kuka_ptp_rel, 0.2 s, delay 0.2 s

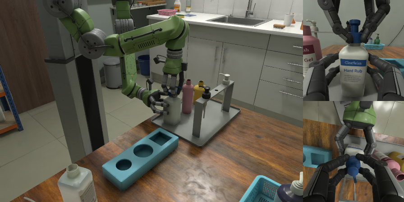R joints -14 -17 36 87 129 136 68, 410 -117 151, -1 -1 -100, 26 96 -1, 13, tips 18 -16 146, 18 13 146, -18 13 146, -18 -13 146. L joints -64 -7 22 25 28 70 42, 407 -116 85, 90 -43 0, -43 -90 0, 55, tips 18 36 146, 18 -35 147, -18 -35 147, -18 36 146. Torso joints 825. Base. Camera 555 -919 558, -25 84 -48, 96 27 -2

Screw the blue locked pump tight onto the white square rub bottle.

R: PTP_REL {A1 0.09, A2 1.49, A3 -3.76, A4 3.06, A5 -0.25, A6 0.35, A7 23.61}
R: GRIP(0.0)
L: GRIP(39.9)
